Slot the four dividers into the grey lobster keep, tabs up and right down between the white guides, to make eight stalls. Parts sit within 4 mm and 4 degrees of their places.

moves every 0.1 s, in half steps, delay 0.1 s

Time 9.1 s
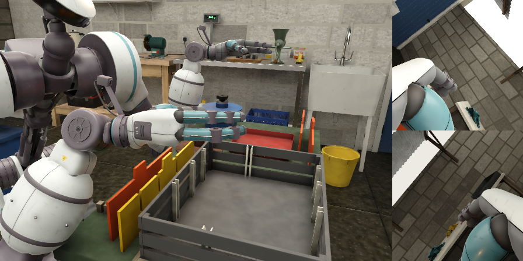C519 R506539391589500546546488412119t521486652i530630654m506630655e383636362 L555520550565501424424503435119t521513652i530370654m506370654e465630561

hold
B496500502
B487499508
B474498516
B461496523
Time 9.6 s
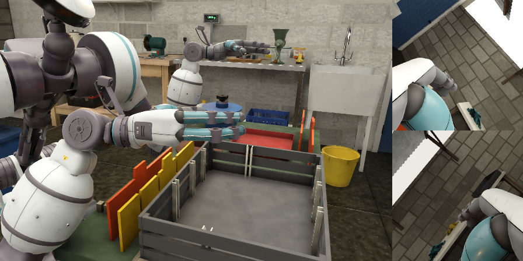C519 R505540396588500548548488413119t521486652i530630654m506630655e381636365 L551521556566502425425503434119t521513652i530370654m506370654e459630566

B450495529
B443494534
B438493538
B436493539
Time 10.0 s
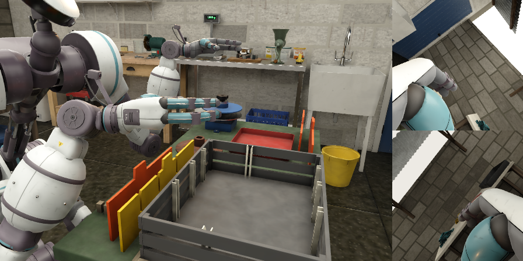C519 R494539419584500555555488417119t521486652i530630654m506630655e375636375 L526520582572501431431503428119t521513652i530370654m506370654e439630581

B436493539
B440493536
B446494533
B455495527
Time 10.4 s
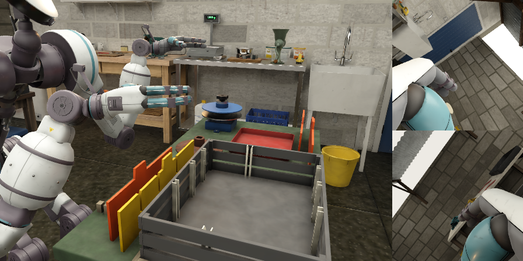C519 R476539447577500564563488424119t521486652i530630654m506630655e364636390 L490520613579501439439503421119t521513652i530370654m506370654e404630602

B466497521
B478498513
hold
hold
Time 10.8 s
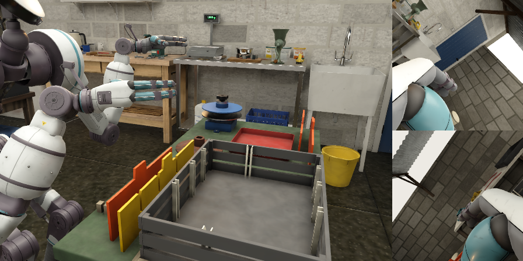C519 R467539460574500568567488427119t521486652i530630654m506630655e356636399 L471520627583501444444503417119t521513652i530370654m506370654e382630612

hold
hold
hold
hold
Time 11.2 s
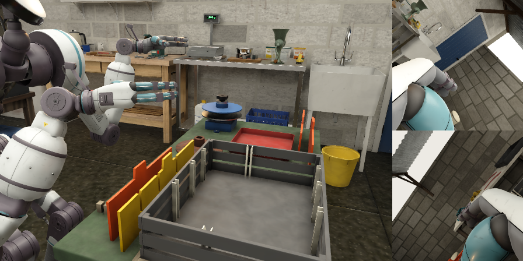C519 R468539460573500568567488427119t521486652i530630654m506630655e357636398 L473520626583501444444503417119t521513652i530370654m506370654e383630612

hold
hold
hold
hold
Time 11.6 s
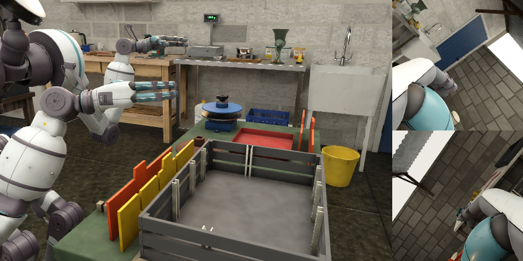C519 R468539460573500568567488427119t521486652i530630654m506630655e357636398 L473520626583501444444503417119t521513652i530370654m506370654e383630612

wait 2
Li502500500m501500500
Li503500500m502500500
Li503500500m503500500
hold
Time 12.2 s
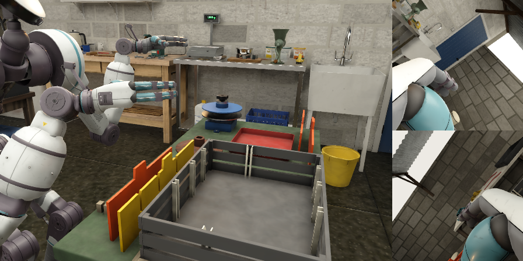C519 R468539460573500568567488427119t521486652i530630654m506630655e357636398 L473520626583501444444503417119t521514652i533371654m508370654e383630612

hold
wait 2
R500500492500502500500 L501502490507504499500t500499500i500504501m500502500
R498500482500504500500 L503504480516508498500t500495501i500508501m500505500
R498498470500504500500 L504508470524514496500t500492501i500510500m500508500
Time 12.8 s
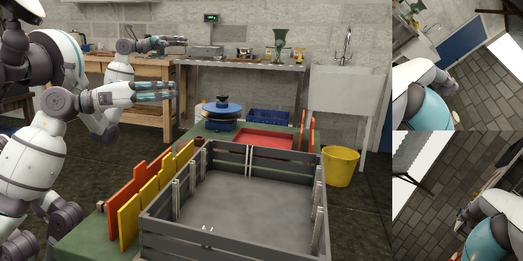C519 R468539459574500568567488427119t521486652i530630654m506630655e356636398 L473520625582502443443505418119t521513652i533372654m509370654e382630612

R500498460500506500500 L505510460532518493500t500490501i500510500m500510500
R500498449500508500500e480494478 L507512450541524490500t500490500i501510500m500511500
R500500443500510500500e479494476 L509514442545528488500t500490500i501510500m500511500
R498498439500512500500e479494476 L511514441545532485500t500490500i500511500m500511500
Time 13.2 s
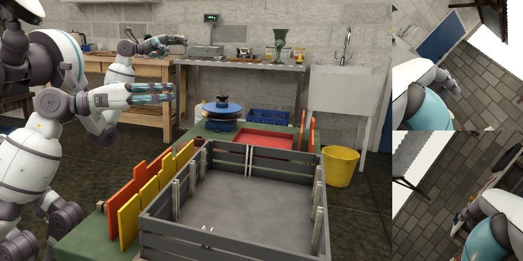C519 R468539451577500564564488424119t521486652i530630654m506630655e353635395 L474523617575512435434526430098t522502653i533385655m509382654e379631612

R498498439500512500500e479496479 L511514441545534483500t500489500i500510500m500511500
R500498441500512500500e477496480 L509512442544534481500t500489500i500510500m500511500e518494504
R500500441500512500500e479496482 L509512442542536480500t500489500i500511500m500511500e527492504
R500498441500510500500e479496482 L511512441541538478500t500489500i500511500m500511500e533488510
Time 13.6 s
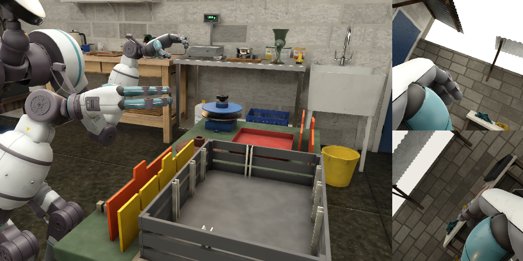C519 R468539438582500558557488419119t521486652i530630654m506630655e348634390 L475526604561528426426553459071t522489653i534399655m509396654e380630613

R500498441500510500500e479494482 L511512441539538477500t500490500i500511500m500511500e537486511
R498498439500512500500e480494483 L511508441539538477500t500491500i500511500m500510500e544482512
R498498439500512500500e481496485 L511508441537538477500t500491500i500505500m500510500
R500498441500512500500e481496485 L511508441535540476500t500491500i500504500m500505500
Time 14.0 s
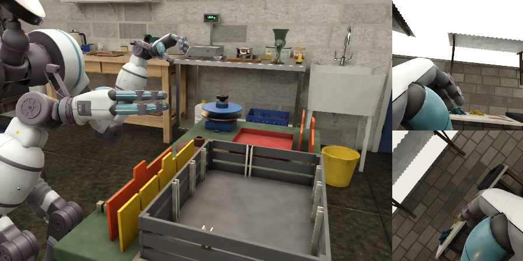C519 R468539425586500551551488415119t521486652i530630654m506630655e344632385 L477529591546542422431572498044t522476653i534413655m509410655e387627615

R500498441500510500500e483496486 L512510442535542476500t500497500i500502500m500504500
R500498441500510500500e483494486 L512508442535542476500t500497500
R500498441500512500500e483494486 L511508441532542476500t500497499i500502499m500502499
R500498441501512499500e484494487 L511506441531542474500t501488497i499507498m500506498
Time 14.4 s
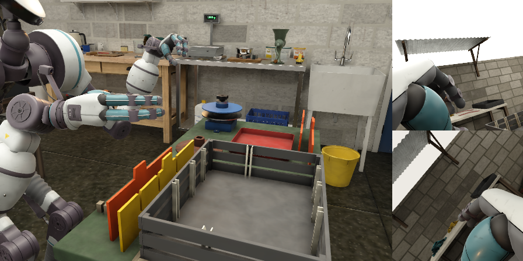C519 R468538410590501544544488411119t521486652i530630654m506630655e339630381 L479532576530557423453579540032t522469653i534417655m509417655e401619619

R498498439500512500500 L511506441530544476500t500498500i500500501m500501500
R498498439500512500500 L511506441530544476500t500496500i500501500m500502500
R500498441500510500500 L511504438528544474500t499504502i500497501m500497501
R500498441500510500500 L511504438527546476500i500498500
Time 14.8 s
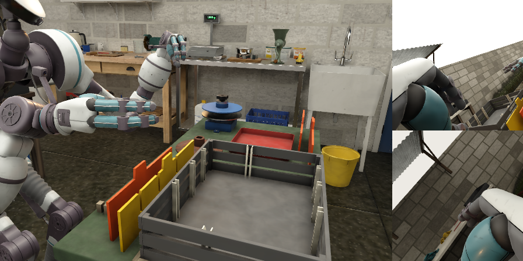C519 R468538398593500537537488408119t521486652i530630654m506630655e337629379 L480534565520567428481574564024t522464652i534419655m509419654e411612622

R500498441500512500500e489494489 L511504438525546477500
R498498439500512500500e489494489 L511504438525546477500
R500498441500512500500e490494490 L512504436524548476500e569430507
R500498441500510500500e491496492 L511504435522548477500e571426499
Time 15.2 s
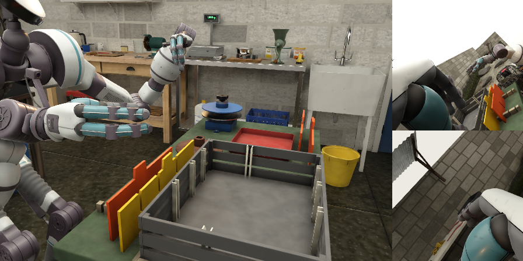C519 R468537384596500529529488405119t521486652i530630654m506630655e334628376 L482535550509578439523558578028t521466654i534418655m509417654e428594626

R501500442500510500500e493496493 L509506433521548479500e568422499
R498500448501510499500e494498494 L508504441518542481500e551410514
R498498453501510499500 L507502448515536484500e536398527
R497498460500508500500 L505502452514534486500e533400521
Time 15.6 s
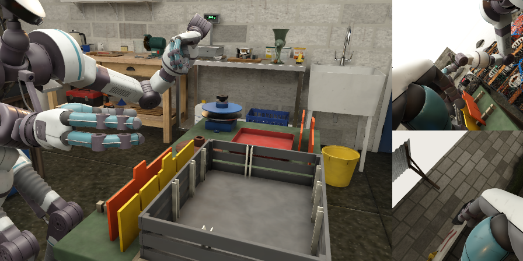C519 R468538372597500522522488403119t521486652i530630654m506630655e333627374 L484537537502586449556541572028t521466654i534418655m509417654e440575628

R498498462499508499500 L505504455511532489500e538420501
R500500463500506500500 L507506456510530490500e546454476
R501500465500506500500 L508506455510528490500e558486447
R501498459500508500500 L508506446513534487500
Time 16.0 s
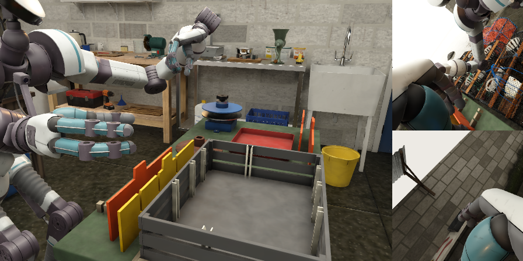C519 R467537364598500517517488402119t521486652i530630654m506630655e332626373 L485538528499590457575529559028t521466654i534418655m509417654e450564623

R500500452500510500500 L507506433514540486500
R500500443500510500500 L506508422515546484500e584494386
R500498441500510500500 L505510415515550484500e576468398
R500498446500510500500 L504508414514550486500e563440419
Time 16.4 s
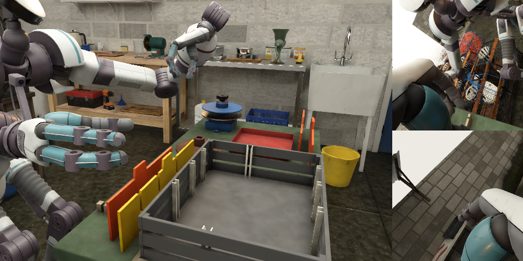C519 R468537353599500511511488401119t521486652i530630654m506630655e333625372 L486540514497594467592516535028t521466654i534418655m509417654e467563601

R498496459500508500500 L504508417513544487500e550418440
R498498467500506500500 L502510418511542489500e541404450
R498498476500504500500 L501514411510542490500e538402442
R500500480500504500500 L501516400507542490500e536408426
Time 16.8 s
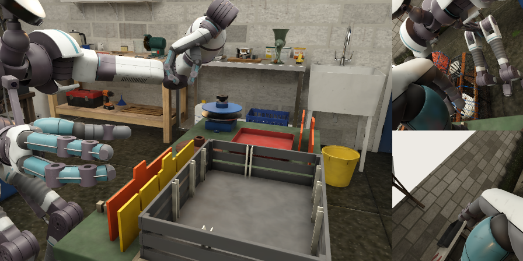C519 R468537345600500506506488401119t521486652i530630654m506630655e333624371 L487542499495597476600506507028t521466654i534418655m509417654e475549591

R500502489 L498522391504540493500e533428412
L495524391501536496500e529440405
L491526393499530496500e522440409
L489524394494524497500e515442416
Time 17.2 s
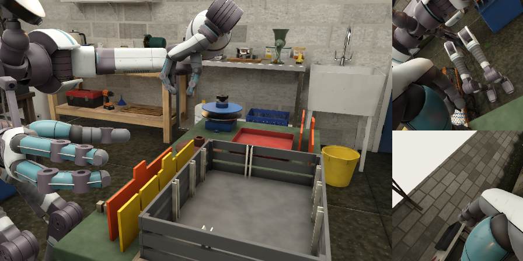C519 R468537342600500504504488401119t521486652i530630654m506630655e333624371 L486547474494598482597502475028t521466654i534418655m509417654e483529568

L486526394490520499500e512470416
L486530394487514502500e511502415
L485536395486506506500e508524424
L482536398482496510500e505534438
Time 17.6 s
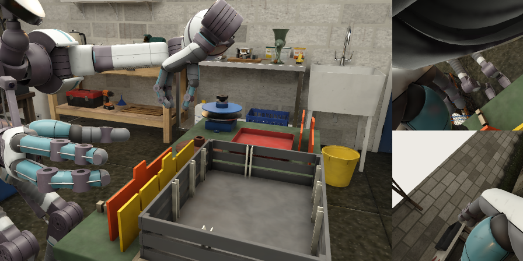C519 R467537342600500504504488401119t521486652i530630654m506630655e333624371 L483551454491597478593500463028t521466654i534418655m509417654e485526554

L477540407479484516500e503548463
L478544417479480519500e501552476
L485548432483494511500
L494548446489508503500
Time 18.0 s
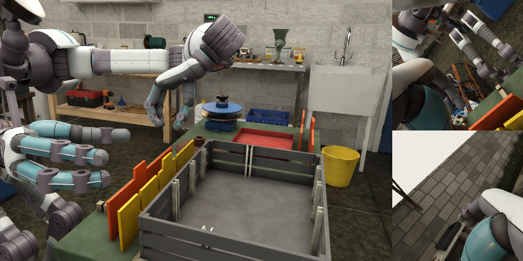C519 R468537342600500504504488401119t521486652i530630654m506630655e333624371 L479559434484593466595505469028t521466654i534418655m509417654e485533544

L497542466494510500500
L500532486497506500500
L500518497499502499500
hold
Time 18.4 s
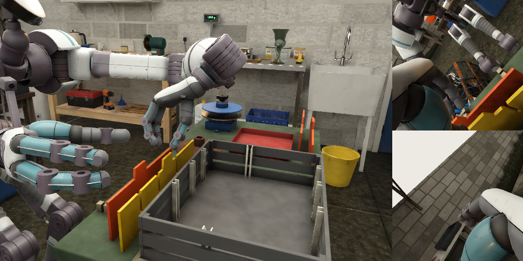C519 R468537342600500504504488401119t521486652i530630654m506630655e333624371 L478568426481591463593505464028t521466654i534418655m509417654e485539537

L500500500
hold
L500502500t500496499i500502500m500502500
L496512499t500493499i500505500m500504500e500500503
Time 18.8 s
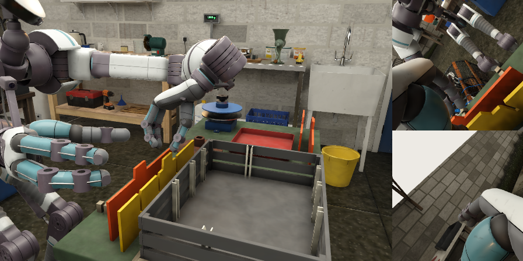C519 R468537342600500504504488401119t521486652i530630654m506630655e333624371 L478569426481591462593504464028t521466654i534418655m509417654e485540537

L493522499t500494500m500505500e499508507
L494534497i500505500m500505500e499516504
L497540497500498500500t500497500i500505500m500505500e499520504
L499538499t500496500i500505500m500505500e499518504
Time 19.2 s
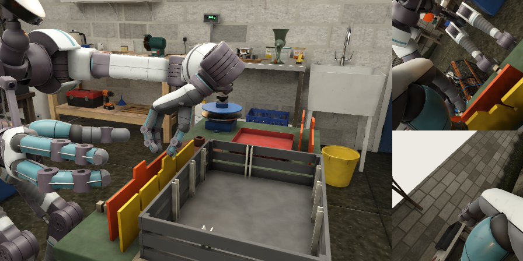C519 R467537342600500504504488401119t521486652i530630654m506630655e333624371 L477574425482591462593504464016t522460653i534423655m509423654e485542537

L501530501t500501500i500505500m500505500e499514504
L501520501t500502500i500505500m500505500e500510503
L500512500t500502500i500506500m500505500e500506500
Li500506500m500505500
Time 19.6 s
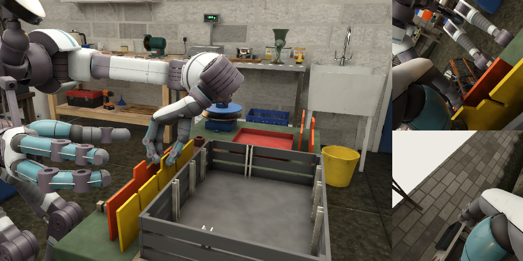C519 R468537342600500504504488401119t521486652i530630654m506630655e333624371 L477580426482591462593504464009t521459653i534430655m509430654e485545538

Li500505500m500505500
Lt500496499i500502499m500501499
Lt501487497i499505498m500504498
Lt502479494i498509496m499507496
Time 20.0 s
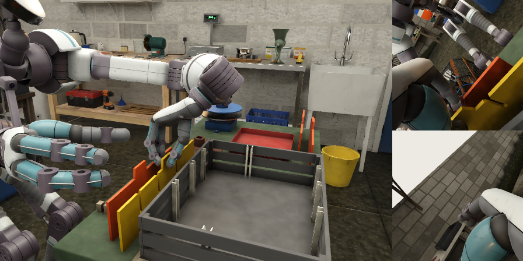C519 R468537342600500504504488401119t521486652i530630654m506630655e333624371 L477580425482591462593504464004t521459653i534435655m509434654e485545538

Lt502477492i497511495m499510495
Li497512495
Lm499511495
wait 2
L500492500
L500482500
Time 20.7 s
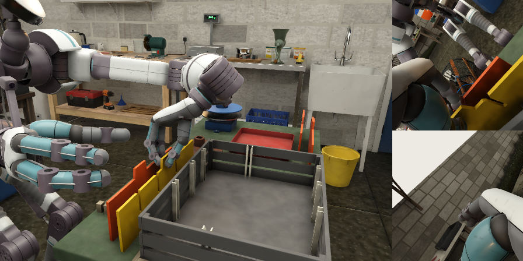C519 R468537342600500504504488401119t521486652i530630654m506630655e333624371 L477580425482591462593504464000t521455653i534435654m508435654e485545538

L500466500
L500450500
L500430500e503462494
L499416501e503452494
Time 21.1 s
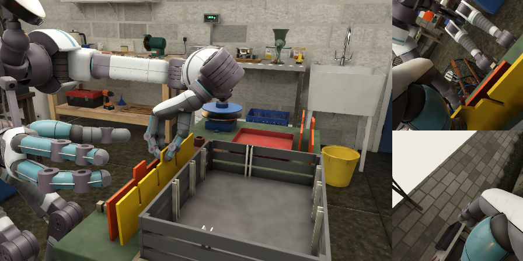C519 R468537342600500504504488401119t521486652i530630654m506630655e333624371 L477572425482591462593504464000t521456653i534435654m508435654e485540537

L499406501e501450490
L500406500e499456490
L500416500e498458487
L499436499e498466487
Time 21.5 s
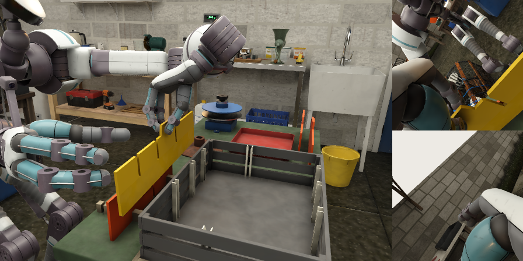C519 R468537342600500504504488401119t521486652i530630654m506630655e333624371 L477555426482591462593504464000t521456653i534435654m508435654e485532536

L500462500e499482496
L500486500e500492497
hold
hold
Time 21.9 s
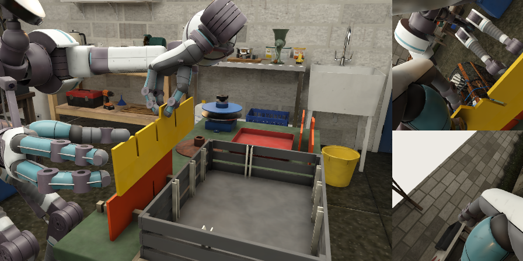C519 R468537342600500504504488401119t521486652i530630654m506630655e333624371 L477546425482591462593504464000t521456653i534435654m508435654e485528534

L500480500500498500500
L501464499500492500500
L506458497500480500500
L513468496500468500500e500482528
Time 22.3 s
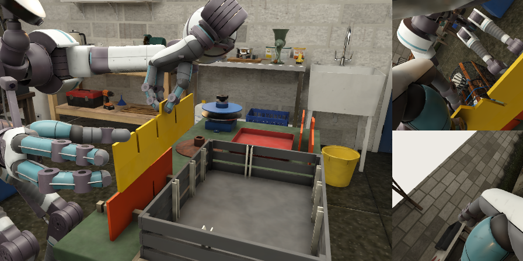C519 R468537342600500504504488401119t521486652i530630654m506630655e333624371 L477542425483591462595504468000t521456653i534435654m508435654e485525535

L517480494499458501500e500486545
L518492493499452501500e502492547
L520500491500450500500e500498551
L518502490500450500500e499496552
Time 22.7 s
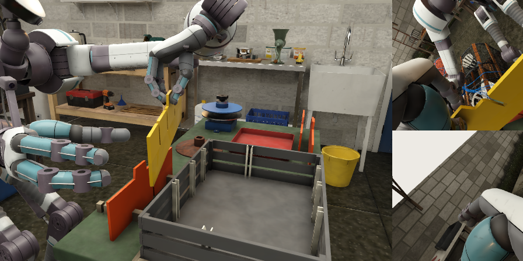C519 R468537342600500504504488401119t521486652i530630654m506630655e333624371 L480538424494591459600505495000t521456653i534435654m508435654e485523541

L517500489499450501500e498492551
L518500490497450500500
L518498490497450500500
L518500490499450501500
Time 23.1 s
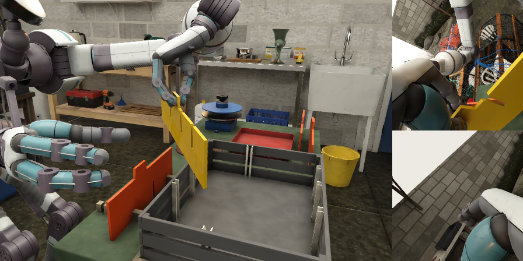C519 R468537342600500504504488401119t521486652i530630654m506630655e333624371 L485539421509591460595505531000t522456653i534435654m508435654e485521550

L517500489500450500500e495478534
L518502487500448500500e493472533
L518498487497448500500e492466531
L518498487497450500500
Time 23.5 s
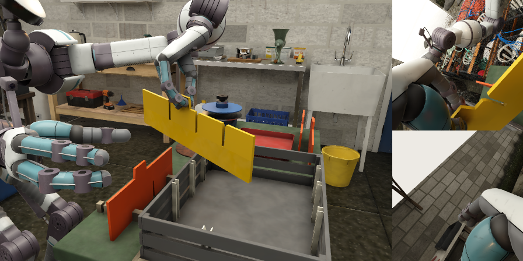C519 R468537342600500504504488401119t521486652i530630654m506630655e333624371 L490539419522592466577505563000t521456653i534435654m508435654e484517557

L518500487499450499500
L518500487499450499500
L518500487499450499500e489452509
L520498486497450500500e489450500
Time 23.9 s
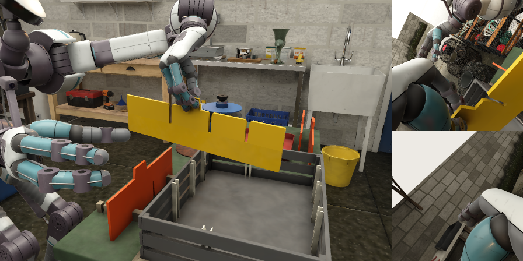C519 R468537342600500504504488401119t521486652i530630654m506630655e333624371 L495539416532591476549505587000t521456653i534435654m508435654e482510561

L520498486497450500500e489450492
L520500486499450499500
L523500486500448500500
L523500486500448500500
